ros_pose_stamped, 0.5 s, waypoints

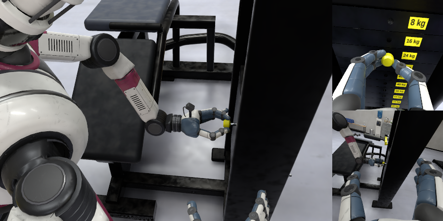R 456 -356 797, 71 67 -19, 70 -66 28, 126, tips 0 -75 145, 23 74 147, 0 74 147, -23 74 147. L 735 -75 542, 72 -69 1, -69 -72 0, 17, tips 0 17 144, 23 -13 146, 0 -17 146, -23 -83 143. Camera 227 -539 1465, 33 54 -77, 80 -60 -8
right_pose: {position: {x: 0.4557, y: -0.3561, z: 0.7972}, orientation: {x: -0.669, y: -0.388, z: -0.618, w: 0.145}}
right_gripper: {position: 0.1261}
right_thumb: {thumb_x: 0.0000, thumb_y: -0.0753, thumb_z: 0.1451}
right_index: {index_x: 0.0230, index_y: 0.0736, index_z: 0.1467}
right_middle: {middle_x: 0.0000, middle_y: 0.0736, middle_z: 0.1467}
right_ring: {ring_x: -0.0230, ring_y: 0.0736, ring_z: 0.1467}
left_pose: {position: {x: 0.7349, y: -0.0750, z: 0.5420}, orientation: {x: 0.653, y: -0.263, z: 0.659, w: 0.265}}
left_gripper: {position: 0.0168}
left_thumb: {thumb_x: 0.0000, thumb_y: 0.0173, thumb_z: 0.1440}
left_index: {index_x: 0.0230, index_y: -0.0129, index_z: 0.1459}
left_middle: {middle_x: 0.0000, middle_y: -0.0172, middle_z: 0.1464}
left_ring: {ring_x: -0.0230, ring_y: -0.0835, ring_z: 0.1434}

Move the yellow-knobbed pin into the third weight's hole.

right_pose: {position: {x: 0.4555, y: -0.3559, z: 0.7970}, orientation: {x: -0.667, y: -0.388, z: -0.619, w: 0.145}}
left_pose: {position: {x: 0.7465, y: -0.0861, z: 0.5420}, orientation: {x: 0.653, y: -0.262, z: 0.659, w: 0.265}}
left_gripper: {position: 0.0020}
left_thumb: {thumb_x: 0.0000, thumb_y: -0.0076, thumb_z: 0.1313}
left_index: {index_x: 0.0230, index_y: 0.0064, index_z: 0.1374}
left_middle: {middle_x: 0.0000, middle_y: 0.0053, middle_z: 0.1370}
left_ring: {ring_x: -0.0230, ring_y: -0.0888, ring_z: 0.1395}
